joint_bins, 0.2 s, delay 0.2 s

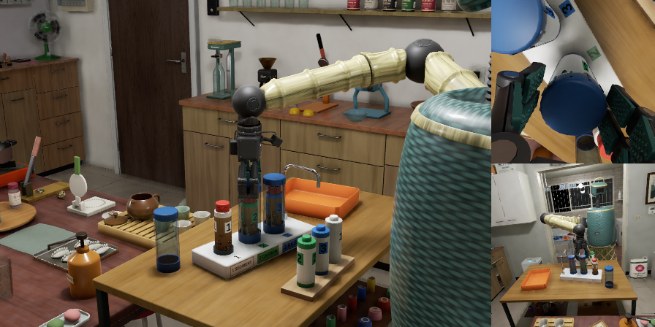R joints 109 30 72 102 105 79 -157, 725 -25 1080, -1 0 -100, -71 71 1, 71. Torso joints 710. Base. Camera -454 936 1616, 74 -60 -29, -63 -78 -1

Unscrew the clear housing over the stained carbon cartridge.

132 126 122 128 132 125 190 161 128 128 128 128
